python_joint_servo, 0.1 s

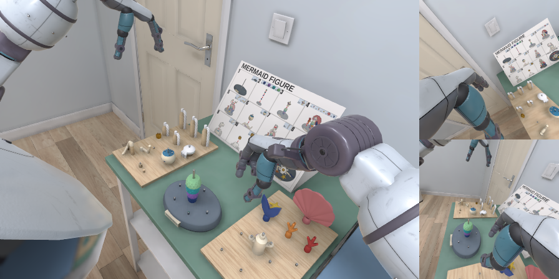R joints 124 41 -75 118 95 -61 25, 603 63 178, -23 18 -96, 53 84 3, 31, tips 22 22 153, 22 94 155, 9 54 92. L joints 90 78 -12 105 80 -97 17, 636 562 330, 0 0 -100, -100 0 0, 119, tips 21 14 152, 30 -130 154, 6 -130 154. Torso joints 283. Camera 239 -167 609, 57 56 -60, 74 -67 8
right.servo_j([2.159, 0.712, -1.314, 2.063, 1.660, -1.062, 0.443])
right.gripper.move(0.031)
right.move_thumb(0.022, 0.022, 0.153)
right.move_index(0.022, 0.094, 0.155)
right.move_middle(0.009, 0.054, 0.092)
left.servo_j([1.563, 1.359, -0.216, 1.824, 1.394, -1.694, 0.296])
left.gripper.move(0.119)
left.move_thumb(0.021, 0.014, 0.152)
left.move_index(0.030, -0.130, 0.154)
left.move_middle(0.006, -0.130, 0.154)
torso.move(0.283)

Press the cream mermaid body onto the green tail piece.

right.servo_j([2.122, 0.838, -1.313, 2.125, 1.640, -1.030, 0.503])
right.move_thumb(0.021, 0.022, 0.153)
right.move_middle(0.009, 0.054, 0.093)
left.servo_j([1.570, 1.356, -0.219, 1.823, 1.391, -1.700, 0.295])
torso.move(0.282)
